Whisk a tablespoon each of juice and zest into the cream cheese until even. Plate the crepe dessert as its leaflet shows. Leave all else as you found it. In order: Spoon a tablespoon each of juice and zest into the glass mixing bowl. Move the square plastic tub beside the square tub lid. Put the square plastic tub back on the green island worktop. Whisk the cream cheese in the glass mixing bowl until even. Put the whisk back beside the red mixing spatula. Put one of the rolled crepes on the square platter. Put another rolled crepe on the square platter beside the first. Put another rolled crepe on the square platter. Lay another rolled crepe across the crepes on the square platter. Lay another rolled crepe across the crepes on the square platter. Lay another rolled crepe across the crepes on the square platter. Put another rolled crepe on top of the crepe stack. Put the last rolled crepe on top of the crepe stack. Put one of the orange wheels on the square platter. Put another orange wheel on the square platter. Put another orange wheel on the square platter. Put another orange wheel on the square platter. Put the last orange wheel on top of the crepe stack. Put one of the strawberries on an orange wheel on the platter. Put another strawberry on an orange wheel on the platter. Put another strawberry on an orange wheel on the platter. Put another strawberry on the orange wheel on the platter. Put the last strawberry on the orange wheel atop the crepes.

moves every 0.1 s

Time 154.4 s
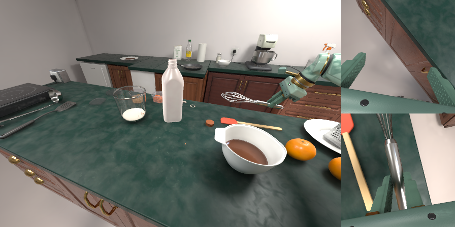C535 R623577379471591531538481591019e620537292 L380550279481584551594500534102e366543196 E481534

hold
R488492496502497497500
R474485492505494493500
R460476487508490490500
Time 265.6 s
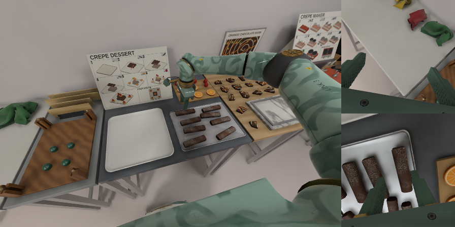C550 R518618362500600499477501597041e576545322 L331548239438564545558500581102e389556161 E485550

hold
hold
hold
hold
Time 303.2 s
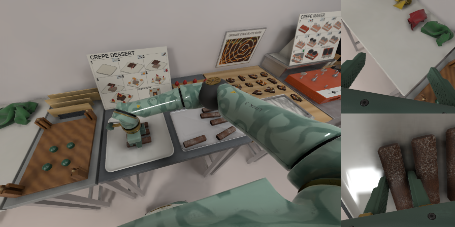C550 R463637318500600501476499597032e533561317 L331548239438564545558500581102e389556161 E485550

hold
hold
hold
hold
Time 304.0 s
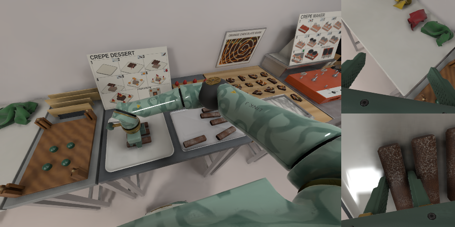C550 R463637318500600501476499597032e533561317 L331548239438564545558500581102e389556161 E485550

hold
hold
hold
hold
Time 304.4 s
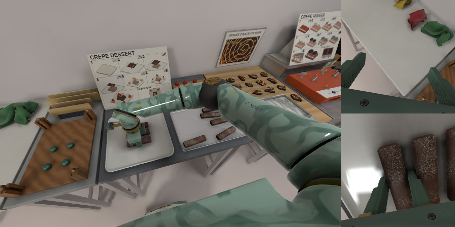C550 R463637318500600501476499597032e533561317 L331548239438564545558500581102e389556161 E485550

hold
hold
R500497500
R500486500
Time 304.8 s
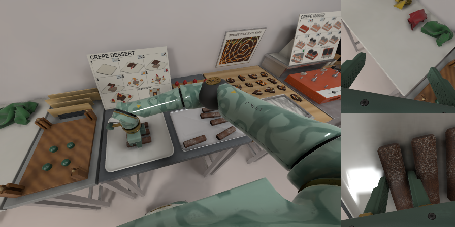C550 R463637318500600501476499597032e533561317 L331548239438564545558500581102e389556161 E485550

R504474500500499500503
R525473499
R548479498499498500500
R562485499499497500500
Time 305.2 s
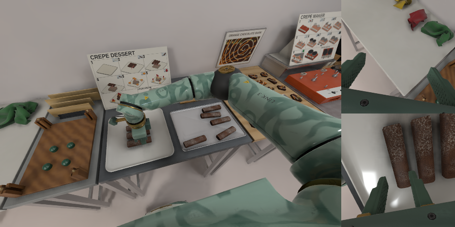C550 R473627318500600501474499597035e544554321 L331548239438564545558500581102e389556161 E485550

R566488499499497499503
R567489498499497499500
R567489497499497499503
R567489497499497500500
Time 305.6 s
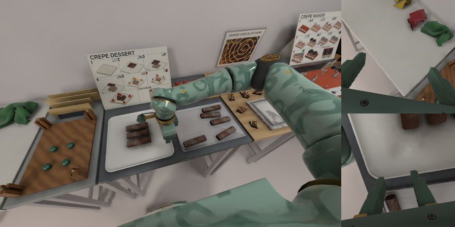C550 R500622317500600501470499595041e570548323 L331548239438564545558500581102e389556161 E485550

R564490497499497499500
R552491498499498499500
R538494498499498499500
R521497499
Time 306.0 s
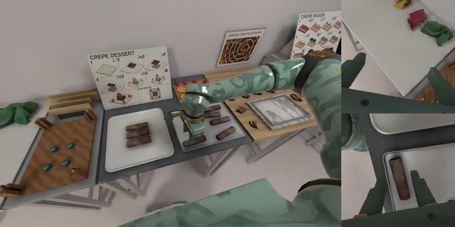C550 R521618316499600500467500594041e592544317 L331548239438564545558500581102e389556161 E485550

hold
hold
hold
hold
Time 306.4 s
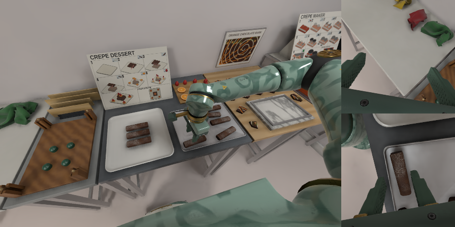C550 R523618316500600500466500594041e593543316 L331548239438564545558500581102e389556161 E485550

hold
hold
hold
hold
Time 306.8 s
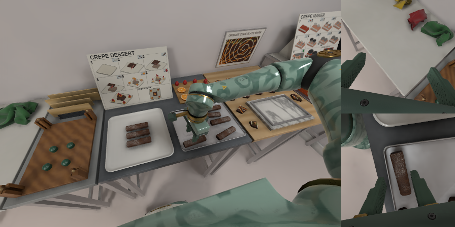C550 R523618316500600499466501594041e593543316 L331548239438564545558500581102e389556161 E485550

hold
hold
hold
hold
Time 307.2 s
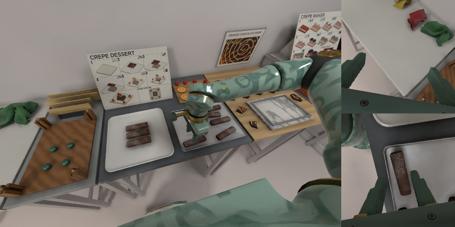C550 R523618316500600500466501594041e593543316 L331548239438564545558500581102e389556161 E485550

hold
hold
hold
hold
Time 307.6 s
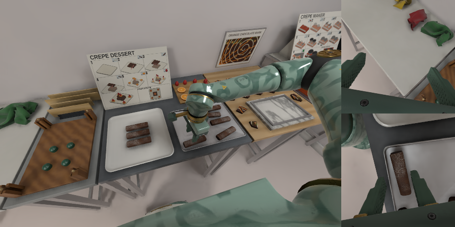C550 R523618316500600500466501594041e593543316 L331548239438564545558500581102e389556161 E485550

hold
hold
hold
hold
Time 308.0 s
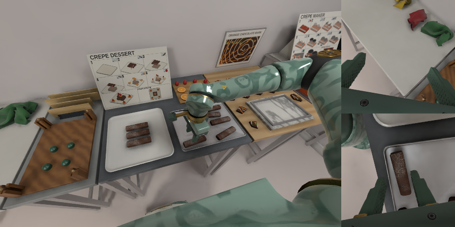C550 R523618316500600499466501594041e593543316 L331548239438564545558500581102e389556161 E485550

hold
hold
hold
hold
